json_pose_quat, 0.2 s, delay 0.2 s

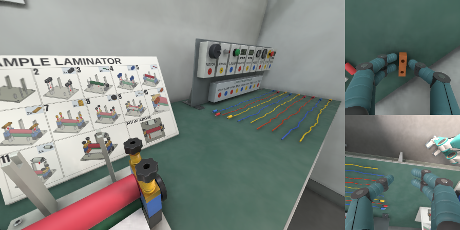R 383 -384 230, 1 1 -100, -71 70 0, 34, tips 0 -26 145, 12 25 147, -12 25 147. L 458 589 27, 0 1 -100, 20 98 1, 23, tips 0 20 145, 12 -19 147, -12 -20 146. Base. Head 0 26. Camera 200 0 266, 90 0 -44, 0 -100 0
{"right": {"position": [0.383, -0.384, 0.230], "rotation": [0.004, -0.385, 0.923, 0.002], "gripper": 0.034, "thumb": [0.000, -0.026, 0.145], "index": [0.012, 0.025, 0.147], "middle": [-0.012, 0.025, 0.147]}, "left": {"position": [0.458, 0.589, 0.027], "rotation": [0.001, -0.098, -0.995, -0.005], "gripper": 0.023, "thumb": [0.000, 0.020, 0.145], "index": [0.012, -0.019, 0.147], "middle": [-0.012, -0.020, 0.146]}, "base": [0.000, 0.000, 0.000], "head": [-0.001, 0.451]}

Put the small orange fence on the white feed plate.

{"left": {"position": [0.458, 0.589, 0.022], "rotation": [0.001, -0.099, -0.995, -0.006], "gripper": 0.010, "thumb": [0.000, 0.014, 0.145], "index": [0.012, -0.010, 0.146], "middle": [-0.012, -0.014, 0.146]}, "head": [-0.002, 0.451]}
